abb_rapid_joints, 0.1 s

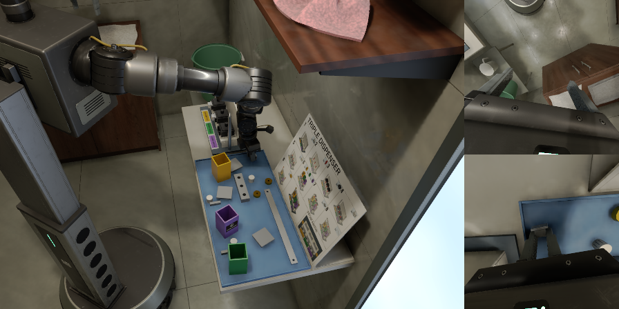R joints 70 53 -122 84 -39 -15 -19, 460 -483 863, 11 -9 -99, -64 -77 0, 19. L joints 125 36 -126 98 -72 25 147, 540 330 1261, 0 0 -100, 0 100 0, 110. Torso joints 935. Camera -493 -888 1941, 62 32 -72, 47 -88 1
T_ROB_R: MoveAbsJ [70.5,52.8,-121.5,83.5,-39.1,-14.7,-19.4], vmax, fine, tool0;
T_ROB_R: g_MoveTo 18.7;
T_ROB_L: MoveAbsJ [125.1,36.4,-126.3,98.1,-72.5,25.4,146.7], vmax, fine, tool0;
T_ROB_L: g_MoveTo 110.0;
Set_torso [935.1];

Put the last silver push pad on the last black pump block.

T_ROB_R: MoveAbsJ [72.4,54.2,-121.1,86.1,-41.2,-15.2,-18.8], vmax, fine, tool0;
T_ROB_R: g_MoveTo 9.2;
T_ROB_L: MoveAbsJ [125.1,36.5,-126.3,98.1,-72.5,25.4,146.7], vmax, fine, tool0;
